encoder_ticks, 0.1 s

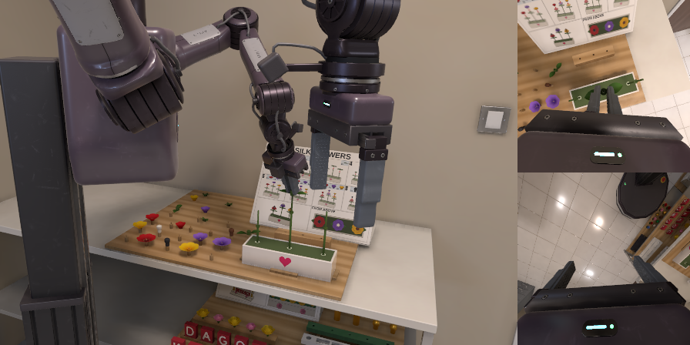R joints 27 137 -18 125 -76 43 111, 291 -440 457, 0 0 -100, 0 100 0, 110. L joints 114 20 -127 118 -74 -13 37, 458 156 251, 37 29 -88, 55 -83 -5, 11. Torso joints 836. Base. Camera 75 -857 622, 26 92 -29, 96 -26 3
2356,3612,1841,3467,1179,2534,3308,110,3350,2270,608,3390,1205,1902,2472,11,836,0,0,2048

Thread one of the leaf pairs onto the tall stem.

2357,3612,1840,3467,1179,2534,3308,110,3341,2268,603,3386,1211,1893,2472,11,836,0,0,2048
